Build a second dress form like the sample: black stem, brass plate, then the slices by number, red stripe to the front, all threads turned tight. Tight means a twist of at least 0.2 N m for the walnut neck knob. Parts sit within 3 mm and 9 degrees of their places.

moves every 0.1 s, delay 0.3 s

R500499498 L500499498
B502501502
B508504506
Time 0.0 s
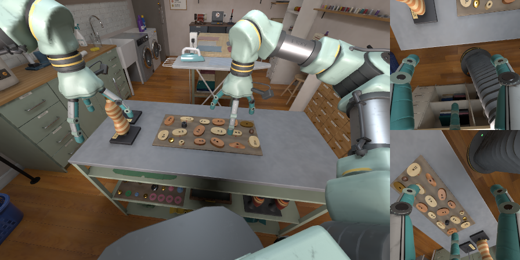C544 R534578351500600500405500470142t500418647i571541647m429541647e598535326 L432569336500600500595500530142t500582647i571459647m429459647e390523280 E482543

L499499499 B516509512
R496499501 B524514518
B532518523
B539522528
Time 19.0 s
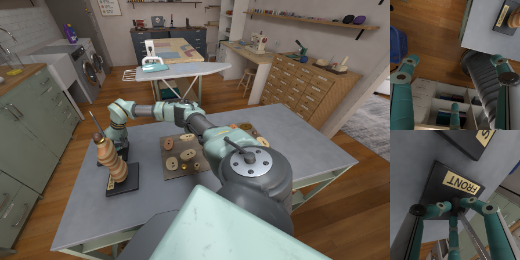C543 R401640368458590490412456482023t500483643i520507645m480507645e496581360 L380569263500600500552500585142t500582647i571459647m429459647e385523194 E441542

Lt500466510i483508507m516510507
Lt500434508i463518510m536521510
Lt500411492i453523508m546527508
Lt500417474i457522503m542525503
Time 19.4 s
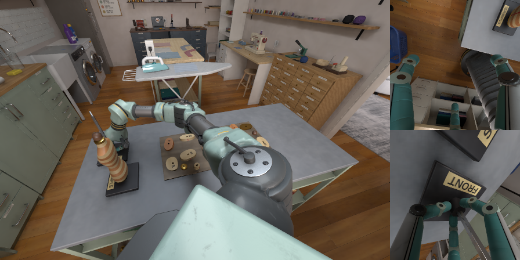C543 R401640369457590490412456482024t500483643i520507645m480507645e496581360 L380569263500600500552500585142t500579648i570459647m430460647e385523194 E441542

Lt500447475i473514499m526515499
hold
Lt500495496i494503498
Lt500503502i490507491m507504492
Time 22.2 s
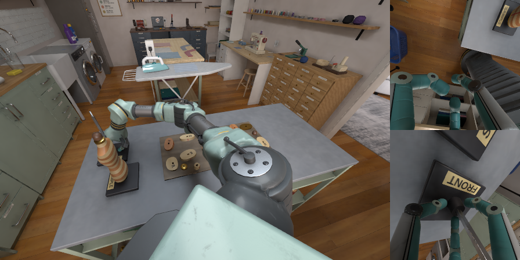C543 R401639369457590490412456481041t500472646i525515646m475514647e496581361 L380569263500600500552500585009t500500646i517491608m484491608e385523194 E441542

R522481503t500501500
R534480505t500505499
R546482509
R554485511500500499500t500494499i508505500m491505500
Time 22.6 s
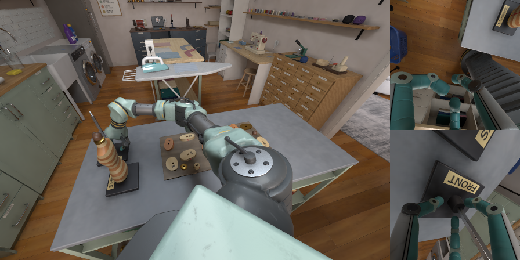C543 R402637369458590490412456482045t500466648i525515646m475514647e497579361 L380569263500600500552500585009t500500646i517491608m484491608e385523194 E441542

R559489514500500498500t500490499i510505500m490506500
R561492515501499497500i509505500
R563496516501499496500t500496500
R564498516501499495500
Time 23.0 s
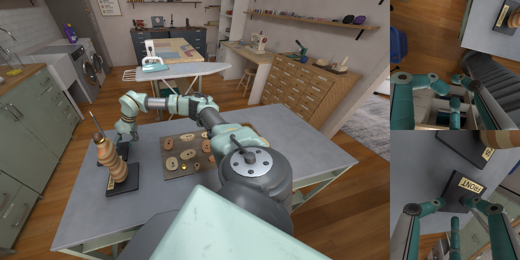C543 R419630373458590491412457482050t500466647i528516646m472516647e516575367 L380569263500600500552500585009t500500646i517491608m484491608e385523194 E441542

R565499517501500495500
R565498518501500495500
R565499517501499495500
R564499517501499495500
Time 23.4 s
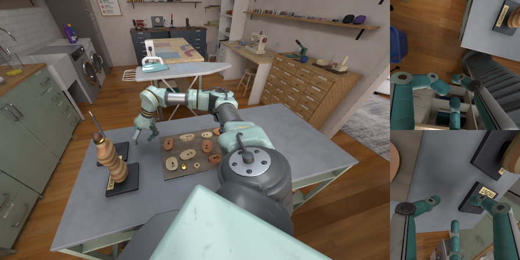C543 R438629378461592491410460481064t500460647i534520646m466520647e530572368 L380569263500600500552500585009t500500646i517491608m484491608e385523194 E441542

R564499517501499495500
R564499517501499494500
R565498517501500494500
R565499517501500495500
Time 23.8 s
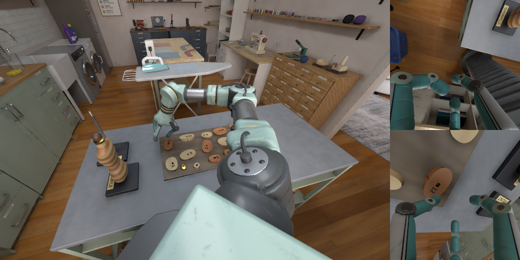C543 R463630385467594493408466479064t500460647i535520646m465520647e551566366 L380569263500600500552500585009t500500646i517491608m484491608e385523194 E441542

R565499518501500495500
R565499518501499495500
R564498517501499495500
R564498517502499495500
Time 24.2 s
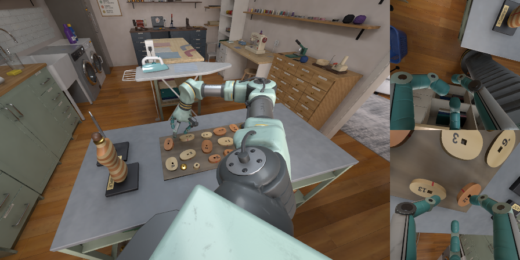C543 R483630391473596494406472479064t500460647i535520646m465520647e562561362 L379569263500600500552500585009t500500646i517491608m484491608e385523194 E441542

R564498517502500495500
R565499517502500495500
R565499517501500495500
R565499517501499495500e514494491
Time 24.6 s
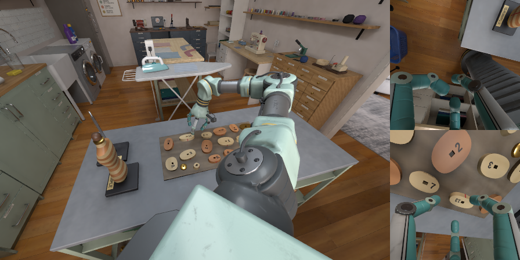C543 R508630398479598495405478477064t500460647i535520646m465520647e574552356 L379569263500600500552500585009t500500646i517491608m484491608e384523194 E441542

R564499518501499494500e511494491
R563498517502499495500e509496494
R564499517502500494500e506494495
R565498517502500495500e506498495
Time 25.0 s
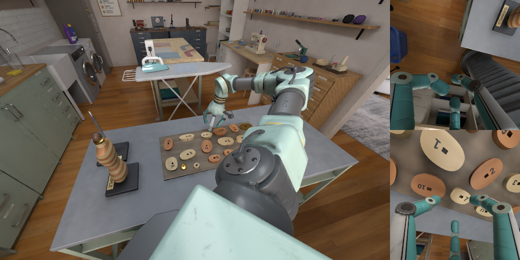C543 R531630405484599496404484477064t500460647i535520646m465520647e580549352 L379569263500600500552500585009t500500646i517491608m484491608e384523194 E441542

R565498517501500495500
R564498517501500495500
R564499517502500495500
R561499516502499495500
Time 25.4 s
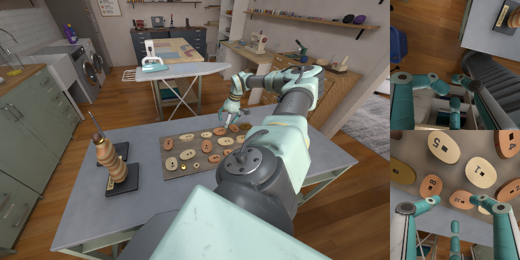C543 R553630411491600498403490476064t500460647i535520646m465520647e583547350 L379570263500600500552500585009t500500646i517491608m484491608e384523194 E441542

R555499515502499495500
R544498512
R532498508501500497500
R519498504501500498500
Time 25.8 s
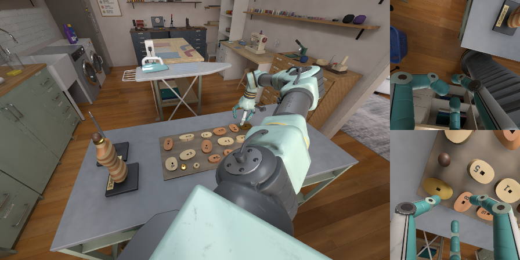C543 R573631417495600499403495476064t500460647i535520646m465520647e582548350 L379569263500600500552500585009t500500646i517491608m484491608e384523194 E441542

hold
R503498499
hold
hold
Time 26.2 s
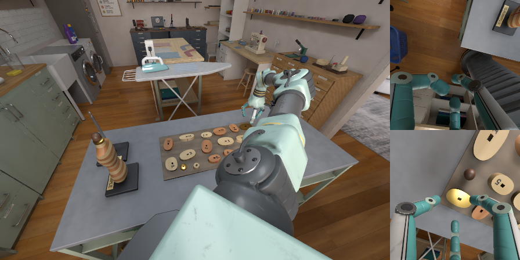C543 R586631421499600500403499475064t500460647i535520646m465520647e579551353 L379569263500600500552500585009t500500646i517491608m484491608e384523193 E441542

hold
hold
R499499499
hold
R499499498
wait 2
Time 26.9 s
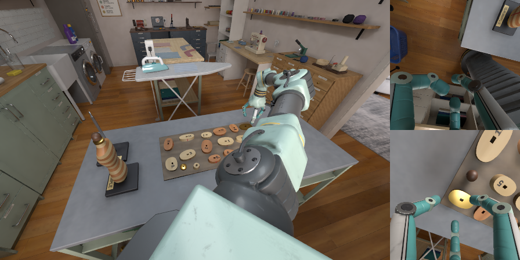C543 R586631421499600500403500475064t500460647i535520646m465520647e578551353 L379569263500600500552500585009t500500646i517491608m484491608e384523194 E441542

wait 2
Rt500494502i505503502m495503502
Rt500482503i517510503m483510503
Rt500469502i529516502m471517502
Rt500465498i530517498m470517498
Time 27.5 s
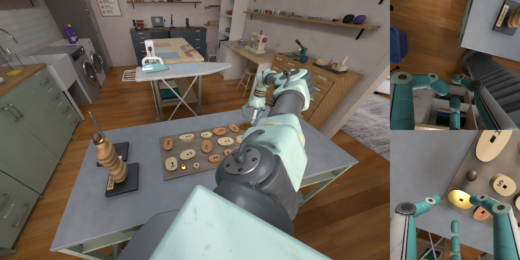C543 R586631421499600500403500475066t500459647i536521647m465520647e579551353 L379569263500600500552500585009t500500646i517491608m484491608e384523194 E441542

Rt500477497i521512497m479512497
Rt500488497m489506497
Rt500496499
hold
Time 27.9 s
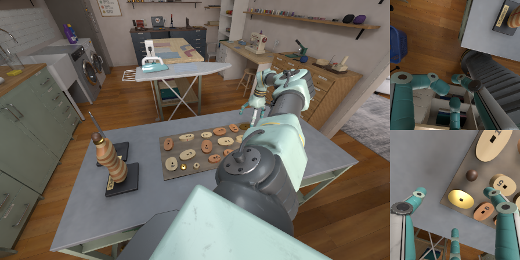C543 R586631421499600500403500475133t500425649i564537649m436537649e579551353 L379569263500600500552500585009t500500646i517491608m484491608e384523194 E441542

hold
R500499499t500506500i497498500m503498500
R500500499t500513500i490494500m510494500
R500501498
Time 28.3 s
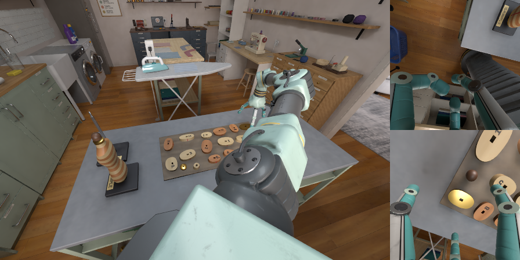C543 R586631421499600500403500475142t500418647i571541647m429541647e579551353 L379569263500600500552500585009t500500646i517491608m484491608e384523194 E441542

R500502498t500509499i491495499m509495499
R500502498t500506499i491495499m509495499
R500503498t500505500i491495500m509495500
R500503498t500505500i490494500m510494500
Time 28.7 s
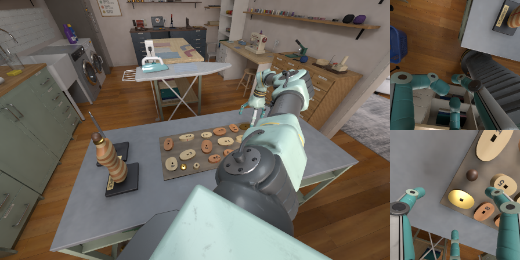C543 R586631421499600500403500475123t500431647i560535647m440535647e578552353 L379569263500600500552500585009t500500646i517491608m484491608e384523194 E441542

R501503498t500506500i489494500m511494500
R501503499t500508500i490494500m510494500
R501503499t500508500i490494500m510494500
R500503499t500508500i490494496m510494496
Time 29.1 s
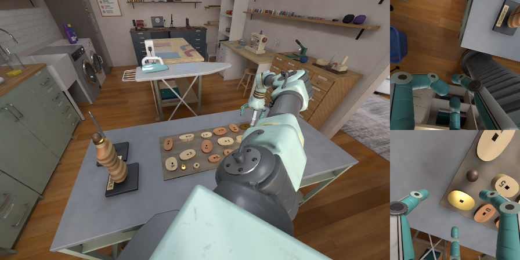C543 R586633421499600500403500475104t500437646i550529647m450529647e578552353 L379569263500600500552500585009t500500646i517491608m484491608e384523194 E441542

R500502498t500508500i494497498m506497498
R500502498t500509500i495498496m505497496
R500503498t500510498i498499498
R500503498t500501500i497498499m504498499
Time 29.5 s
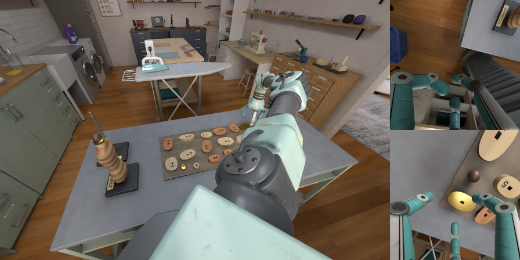C543 R586635421499600500403500475075t500448646i537521644m463521644e577553354 L379569263500600500552500585009t500500646i517491608m484491608e384523194 E441542

R500503499t500504500i493496498m507496498
R500503499t500503500i499499500m501500500
R500503499t500509499i496497499m504498499
R501503498500500499500t500511498i493496498m507496498
